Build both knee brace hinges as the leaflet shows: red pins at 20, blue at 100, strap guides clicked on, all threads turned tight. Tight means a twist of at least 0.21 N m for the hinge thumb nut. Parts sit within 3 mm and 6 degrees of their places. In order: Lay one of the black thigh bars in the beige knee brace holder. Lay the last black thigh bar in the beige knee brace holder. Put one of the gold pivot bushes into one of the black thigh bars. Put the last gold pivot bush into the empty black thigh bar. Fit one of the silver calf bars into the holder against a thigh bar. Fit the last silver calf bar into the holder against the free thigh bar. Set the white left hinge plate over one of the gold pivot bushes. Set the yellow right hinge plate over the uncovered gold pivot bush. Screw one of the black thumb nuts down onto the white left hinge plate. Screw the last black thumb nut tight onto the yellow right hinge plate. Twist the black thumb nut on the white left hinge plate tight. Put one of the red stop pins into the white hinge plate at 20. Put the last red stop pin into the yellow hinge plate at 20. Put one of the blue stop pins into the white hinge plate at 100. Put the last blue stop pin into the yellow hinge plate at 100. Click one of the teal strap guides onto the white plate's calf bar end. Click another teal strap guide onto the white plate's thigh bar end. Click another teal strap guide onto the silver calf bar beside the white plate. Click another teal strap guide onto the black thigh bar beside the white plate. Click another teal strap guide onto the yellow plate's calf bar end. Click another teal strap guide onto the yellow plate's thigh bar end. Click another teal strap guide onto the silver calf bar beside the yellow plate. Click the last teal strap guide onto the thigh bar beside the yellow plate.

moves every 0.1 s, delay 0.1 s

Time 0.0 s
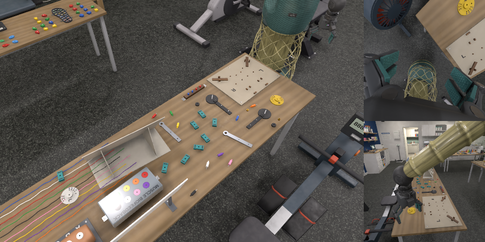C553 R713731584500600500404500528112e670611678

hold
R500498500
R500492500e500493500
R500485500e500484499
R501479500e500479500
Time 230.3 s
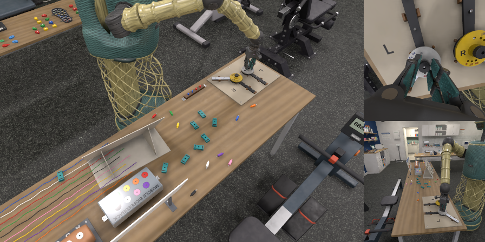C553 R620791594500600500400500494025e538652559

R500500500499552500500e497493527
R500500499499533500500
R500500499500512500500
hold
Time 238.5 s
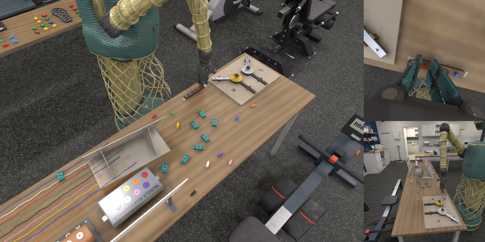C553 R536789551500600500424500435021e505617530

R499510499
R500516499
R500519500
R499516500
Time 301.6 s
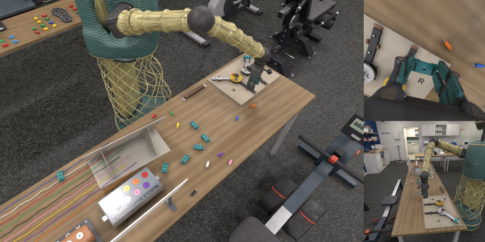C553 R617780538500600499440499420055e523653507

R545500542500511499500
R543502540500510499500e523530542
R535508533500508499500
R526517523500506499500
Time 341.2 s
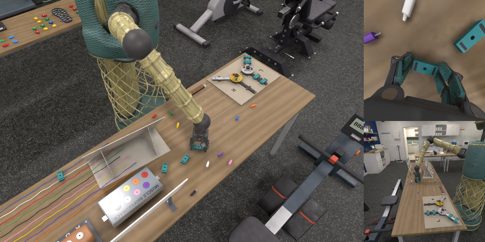C553 R525803434500600500401500515056e458647454

R500501500500500500490
R500500501500500500490
R500500501500500500490
hold
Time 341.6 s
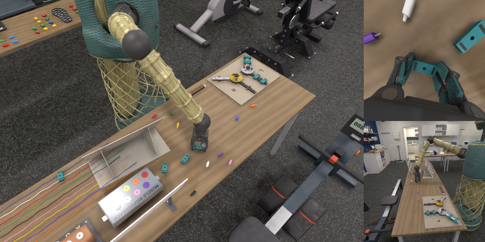C553 R525803434500600500401500514055e457647453

hold
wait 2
R500493501
R500485501
R501472504500499499500e488481504
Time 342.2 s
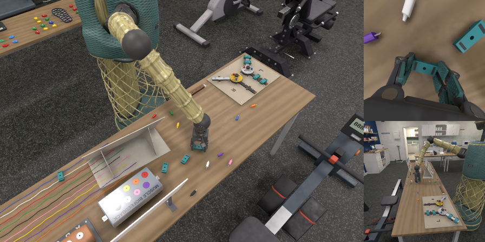C553 R525802434500600500401500514055e457646453

R502461509499497500500e485475506
R504458519499494500500
R507464531500490501500
R512476543500485501500e506479514
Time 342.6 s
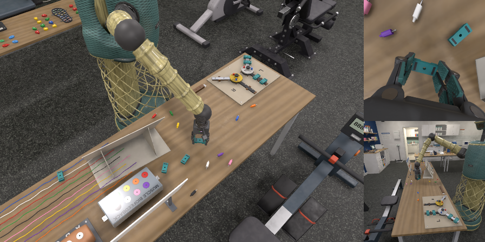C553 R526787438501600500400501510055e451636456

R515487553500481501500e514484515
R515495559500479500500e521488516
R515498562501478500500e525491517
R516499563501478500500e528493518
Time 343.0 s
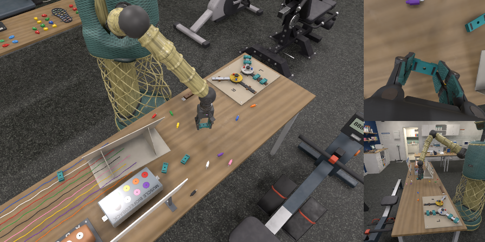C553 R532780460500600499401500483055e458628463

R516499563501478500500e529494519
R516500563500478500500e530495520
R516500562500478500500e530497521
R516500562501478500500e531498523
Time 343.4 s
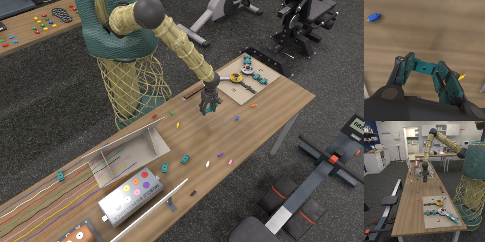C553 R540780487500600499413499451055e471624473

R516500562501479500500e531499524
R516499562501479500500e531500525
R516499562501478500500e531501526
R516500562501478500500e530503526
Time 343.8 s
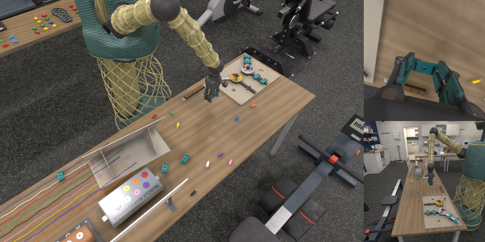C553 R547780514500600499434499425055e486623484

R516500561501478499500e530505528
R516500561500478499500e529505529
R516499561500478500500e529507529
R516500561501479500500e528509529
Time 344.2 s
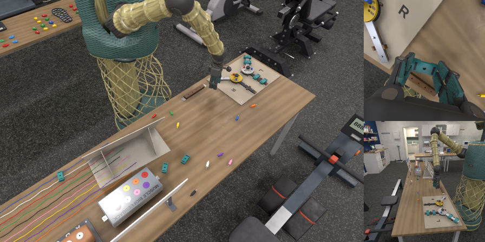C553 R555780541500600499463499407055e500625497

R515500558501480500500e526510529
R512505549501483500500e523512526
R510510538501487500500e521514522
R506521524501491500500e520518517
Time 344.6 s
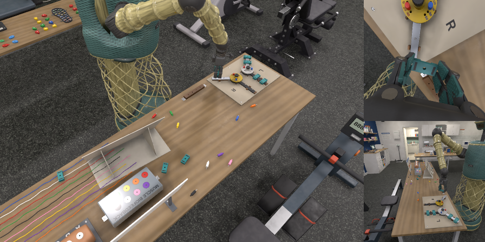C553 R562781566500600499492499400055e512629510

R504528513500495499500e519519514
R501526504
R501517501
R500507500
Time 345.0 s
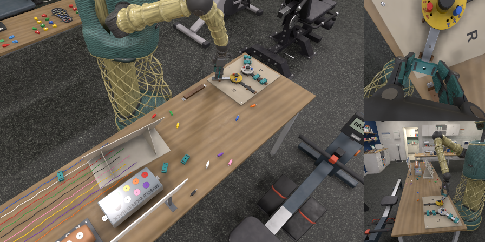C553 R564791573500600499501499400055e521637517

R499502500
hold
hold
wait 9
R499500500
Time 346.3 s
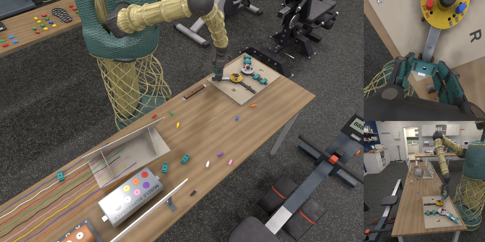C553 R564793573500600499501499400055e522637518

hold
R500500500
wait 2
R496501500
R493502499501499500500
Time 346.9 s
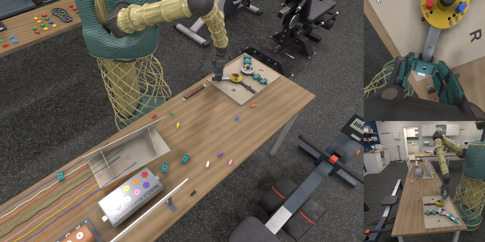C553 R564793573500600499501499400055e522638518

R492502499
R492502499
R495504500
R499505501
